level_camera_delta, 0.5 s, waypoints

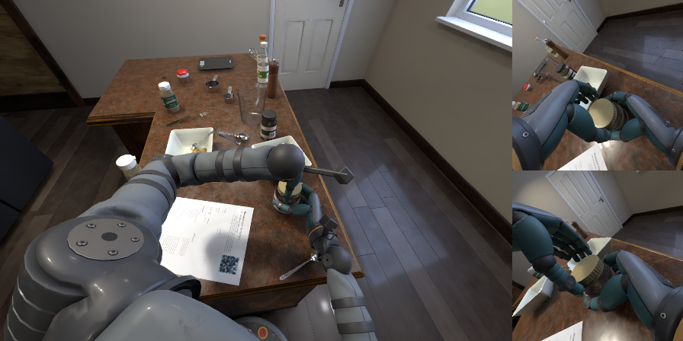R 83 501 334, -77 26 58, 60 0 80, 60, tips 17 7 124, 21 81 125, 4 83 125, -12 86 121, -27 83 109. L 92 446 327, 0 100 0, -26 0 -97, 76, tips 13 -1 124, 21 -92 126, 4 -91 125, -12 -90 122, -28 -93 108. Camera 1470, 0 76 65, 100 0 0

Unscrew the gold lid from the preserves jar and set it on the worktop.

R500500500500500500485t498532495i499485498m500490498r500496500l500499500 L499500500500606500501t502500500i500500500m500499500r500498500l500500501
